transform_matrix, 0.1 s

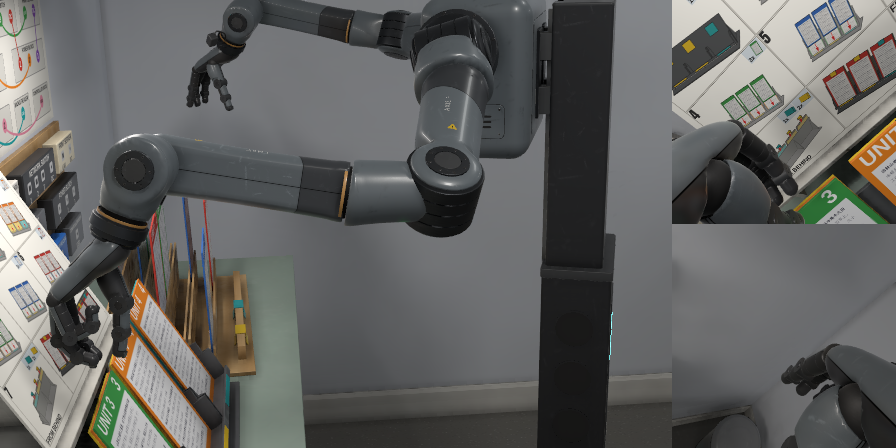R 723 -394 357, 0 0 -100, 91 -42 0, 96, tips 17 -13 122, 29 106 123, 6 107 125, -18 107 121. L 390 677 249, -24 3 -97, -92 -34 21, 14, tips 17 -32 124, 25 -62 125, 6 -62 124, -13 -40 65. Base. Camera -176 1572 689, 29 -92 -28, -96 -29 -4
right matrix: 0.418 0.908 0.000 0.723 0.908 -0.418 -0.002 -0.394 -0.002 0.001 -1.000 0.357; gripper: 0.096; thumb: 0.017 -0.013 0.122; index: 0.029 0.106 0.123; middle: 0.006 0.107 0.125; ring: -0.018 0.107 0.121
left matrix: 0.325 -0.916 -0.237 0.390 -0.940 -0.341 0.031 0.677 -0.109 0.212 -0.971 0.249; gripper: 0.014; thumb: 0.017 -0.032 0.124; index: 0.025 -0.062 0.125; middle: 0.006 -0.062 0.124; ring: -0.013 -0.040 0.065
base: 0.000 0.000 0.000

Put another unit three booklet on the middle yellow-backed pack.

right matrix: 0.418 0.908 0.000 0.723 0.908 -0.418 -0.002 -0.394 -0.001 0.001 -1.000 0.357
left matrix: 0.325 -0.916 -0.235 0.405 -0.939 -0.342 0.032 0.649 -0.110 0.211 -0.971 0.261; ring: -0.013 -0.041 0.067
